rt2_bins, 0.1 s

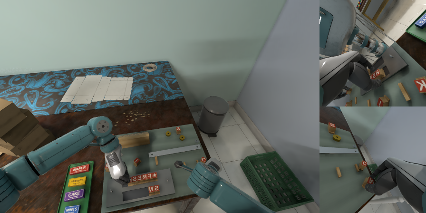R 312 -237 801, 0 -1 -100, 51 -86 1, 8, tips 15 30 124, 16 62 125, 7 44 72. L 364 75 824, 5 -26 -97, 98 19 0, 19, tips 15 -23 124, 15 -71 125, 6 -43 70. Base. Camera 129 -14 1420, 69 -12 -72, -18 -98 0

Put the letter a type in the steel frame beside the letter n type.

0 128 134 132 127 128 152 255 128 129 128 128 127 128 128 128 127 137 133 130 131 130 157 202 128 128 128 128 128 128 128 128 128 128 128 128
